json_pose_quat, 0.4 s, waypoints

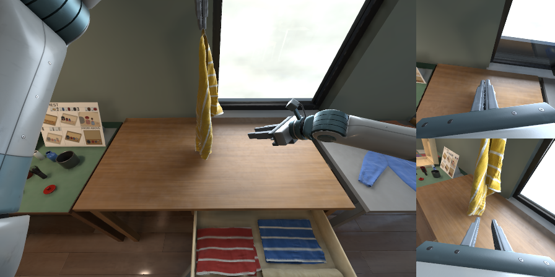R 601 -192 1141, 58 50 -64, 67 -74 2, 34. L 802 20 1473, 55 1 -83, 23 -96 15, 2. Base. Head 0 45. Camera 138 -2 1578, 70 0 -71, 0 -100 0
{"right": {"position": [0.601, -0.192, 1.141], "rotation": [0.141, -0.845, -0.328, -0.397], "gripper": 0.034}, "left": {"position": [0.802, 0.020, 1.473], "rotation": [0.037, 0.948, 0.133, 0.287], "gripper": 0.002}, "base": [0.000, 0.000, 0.000], "head": [0.001, 0.787]}

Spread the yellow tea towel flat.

{"right": {"position": [0.624, -0.159, 1.160], "rotation": [0.151, -0.814, -0.259, -0.498]}, "left": {"position": [0.821, 0.024, 1.507], "rotation": [0.021, 0.946, 0.069, 0.317], "gripper": 0.005}, "head": [0.001, 0.784]}
